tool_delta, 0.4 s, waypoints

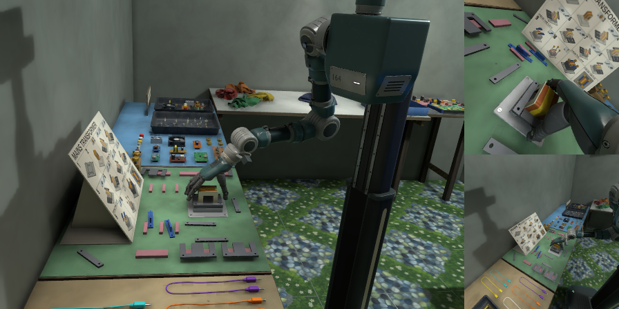R -29 611 1196, 0 100 3, -97 1 -24, 96, tips 14 -4 125, 23 123 115, 4 117 123, -14 125 114, -30 109 99. Base. Camera 644, 2 35 93, 100 -7 0

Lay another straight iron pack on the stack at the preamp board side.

R499500480t498494499i500501499m500500500r500500500l500502499 B500500500
